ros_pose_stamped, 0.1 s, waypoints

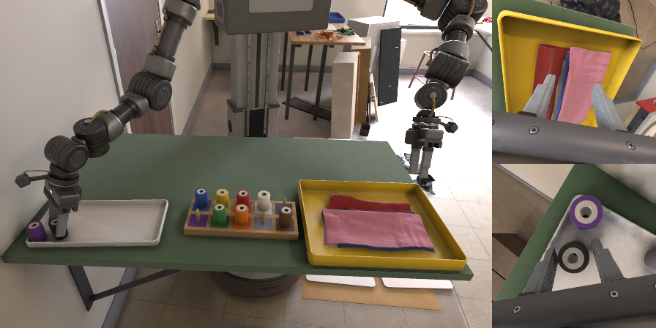R 429 -724 41, 16 -34 -93, -90 -44 0, 47. L 598 252 138, 39 -20 -90, 84 -31 44, 50. Base. Camera 1175 -445 664, -79 26 -55, 30 95 1
right_pose: {position: {x: 0.4294, y: -0.7237, z: 0.0408}, orientation: {x: 0.832, y: -0.520, z: 0.162, w: 0.103}}
right_gripper: {position: 0.0466}
left_pose: {position: {x: 0.5978, y: 0.2518, z: 0.1378}, orientation: {x: 0.801, y: 0.554, z: 0.107, w: 0.201}}
left_gripper: {position: 0.0500}
base: {forward: 0.0000, left: 0.0000, turn_left: 0.000}

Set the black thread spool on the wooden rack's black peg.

right_pose: {position: {x: 0.4294, y: -0.7236, z: 0.0412}, orientation: {x: 0.833, y: -0.521, z: 0.160, w: 0.099}}
right_gripper: {position: 0.0436}
left_pose: {position: {x: 0.5976, y: 0.2525, z: 0.1374}, orientation: {x: 0.801, y: 0.552, z: 0.110, w: 0.202}}
base: {forward: -0.0002, left: 0.0000, turn_left: 0.000}
